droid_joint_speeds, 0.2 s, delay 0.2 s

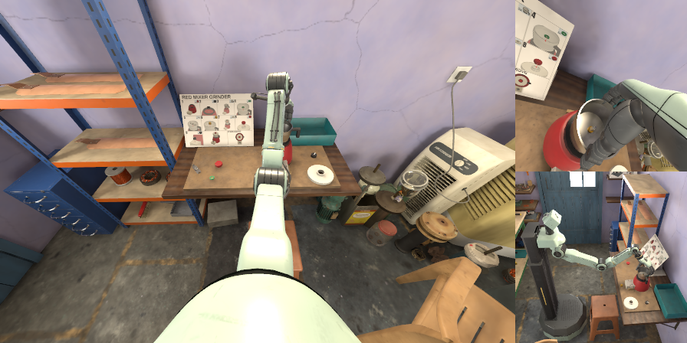R joints 6 63 69 -11 -97 10, 851 -105 219, -2 -3 -100, 93 -37 -1, 113, tips 19 -12 148, 28 120 149, 5 121 150, -16 115 146. Torso joints 464. Base. Head 0 46. Camera 111 0 665, 69 0 -72, 0 -100 0

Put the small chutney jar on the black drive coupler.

[0.00, 0.00, 0.00, 0.00, 0.00, 0.00, 0.00, 0.003, -0.113, -0.020, 0.005, 0.071, -0.010, 0.000, 0.045, 0.000, 0.000, 0.015, 0.000, 0.000, 0.000, 0.000, 0.00, 0.00, 0.00]
